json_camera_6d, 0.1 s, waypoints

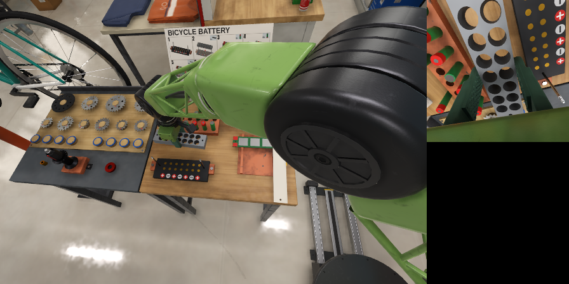R -123 -9 752, 11 46 88, -19 88 -44, 47. Camera 727, -12 -47 -88
{"arm": {"position": [-0.123, -0.009, 0.752], "rotation": [0.974, 0.121, -0.191, -0.195, 0.878, -0.438], "gripper": 0.047}}

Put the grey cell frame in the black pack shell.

{"arm": {"position": [-0.135, 0.037, 0.689], "rotation": [0.986, 0.049, -0.158, -0.117, 0.882, -0.456], "gripper": 0.038}}
